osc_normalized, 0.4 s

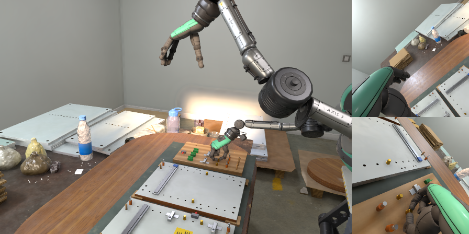R 577 -285 213, 0 0 -100, 81 58 0, 0, tips 17 35 106, 19 55 108, 7 44 67, -10 40 59, -21 40 54. L 598 142 768, 0 0 -100, -100 0 0, 96, tips 15 12 123, 21 -106 124, 4 -106 125, -13 -107 122, -28 -104 102. Base. Camera 247 919 884, 41 -85 -33, -90 -44 2

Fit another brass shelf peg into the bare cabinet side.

[-0.026, 0.134, 0.292, 0.008, -0.016, -0.025, 1.00, -0.004, -0.007, 0.004, -0.006, 0.005, 0.003, 0.000, 0.000, 0.006, -0.002, 0.012, -0.004, 0.000, 0.000, 0.000, 0.000, 0.000, 0.000, 0.000, 0.000, 0.000, -1.00, 0.000, 0.000, 0.000, 0.000, 0.000, 0.000, 0.000, 0.000, 0.000, 0.000, 0.000, 0.000, 0.000, 0.000, 0.000, 0.000, 0.000, 0.000]
